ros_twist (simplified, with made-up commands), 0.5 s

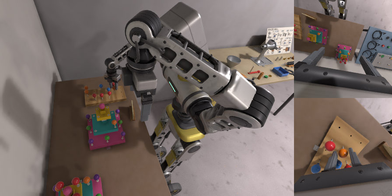R 335 -438 82, -6 6 -100, -74 67 8, 36. L 345 209 606, 0 0 -100, 0 100 0, 110. Base. Camera 451 529 962, -27 -65 -71, -95 29 9

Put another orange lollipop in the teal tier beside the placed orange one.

right_twist: {linear: {x: -0.001, y: -0.001, z: -0.003}, angular: {x: 0.00, y: 0.00, z: 0.00}}
right_gripper: {position: 0.023}
left_twist: {linear: {x: 0.000, y: 0.000, z: 0.000}, angular: {x: 0.00, y: 0.00, z: 0.00}}
left_gripper: {position: 0.110}
cmd_vel: {linear: {x: 0.000, y: 0.000}, angular: {z: 0.000}}
